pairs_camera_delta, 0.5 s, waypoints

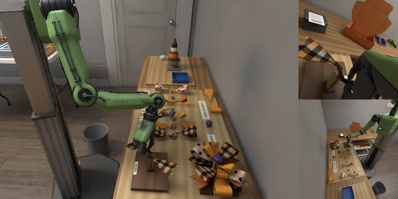R -10 224 898, 6 88 48, -59 42 -69, 5, tips 18 32 107, 18 60 108, 6 44 67, -10 41 60. Base. Camera 1593, 0 -84 -54

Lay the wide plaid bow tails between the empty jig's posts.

position x=+0 y=+12 z=+8 rotation rx=+0.8 ry=+0.0 rz=+0.0 grip=-5 thumb thumb_x=+0 thumb_y=+3 thumb_z=-2 index index_x=+0 index_y=-3 index_z=-2 middle middle_x=+0 middle_y=+0 middle_z=+0 ring ring_x=+0 ring_y=+0 ring_z=+0 | base forward=+0 left=+0 turn_left=-0.1
